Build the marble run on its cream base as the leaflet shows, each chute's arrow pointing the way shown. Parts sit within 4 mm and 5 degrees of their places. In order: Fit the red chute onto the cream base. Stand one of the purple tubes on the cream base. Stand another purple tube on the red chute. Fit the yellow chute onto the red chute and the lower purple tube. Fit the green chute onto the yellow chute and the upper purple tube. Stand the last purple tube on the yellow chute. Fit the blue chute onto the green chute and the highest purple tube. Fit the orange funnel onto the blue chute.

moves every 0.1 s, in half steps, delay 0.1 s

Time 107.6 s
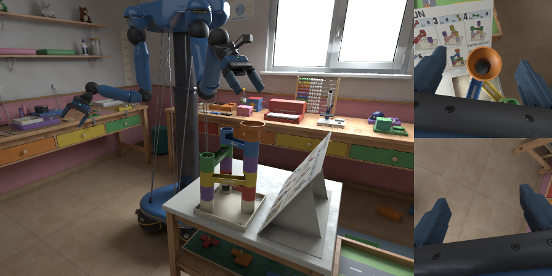C518 R300589586449579466417444494094e395559650 L536527449544571445422500438094e499537541

hold
hold
hold
hold
hold
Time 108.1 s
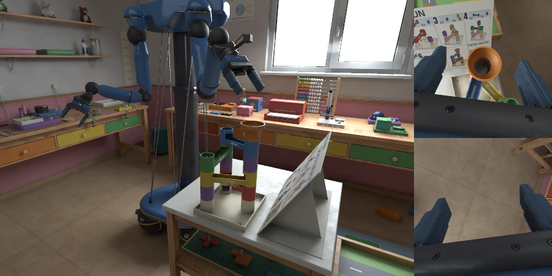C518 R300589586449579466417444494094e395559649 L536527449544571444422500438094e499537541

hold
hold
hold
hold
hold
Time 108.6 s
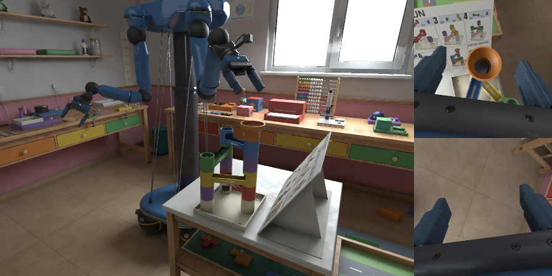C518 R300589586449579466417444494094e395559649 L536527449544571444422500438094e499537541

done
